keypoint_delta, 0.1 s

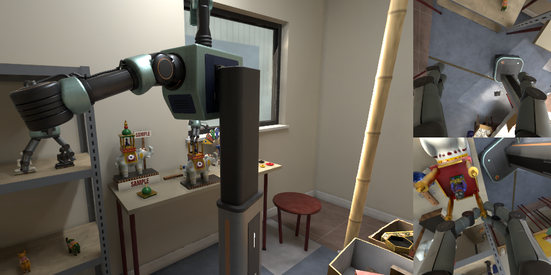R -91 269 1363, -17 93 -32, 39 -23 -89, 2, tips 0 -11 146, 12 10 148, -12 5 145. L -558 212 777, 0 100 1, 59 -1 81, 126, tips 0 75 145, 12 -74 147, -12 -74 147. Base. Camera 550, 0 17 98, 100 2 0

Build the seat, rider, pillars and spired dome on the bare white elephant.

R501502501502498496499501504t500504498i500492497m500500500 L500500500 B500500500
